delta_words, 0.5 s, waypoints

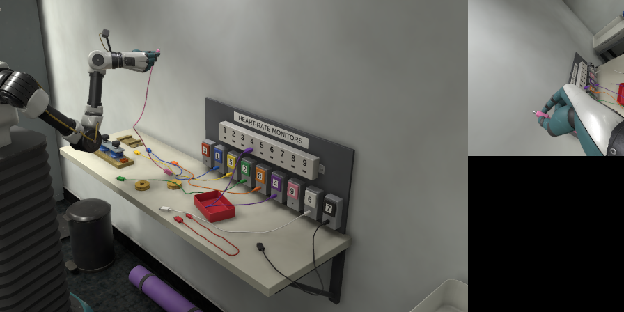R -302 438 1960, 61 2 79, 79 5 -61, 0, tips 16 36 124, 16 57 125, 7 45 63, -10 42 56, -22 42 51. Base. Camera 1829, 0 41 91, 100 -1 0

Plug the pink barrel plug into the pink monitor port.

R right 14 up 65 near 5 tipaway 2 tipright 10 open 1t505529487i506472485m500500500r500500500l501500500 B500500500
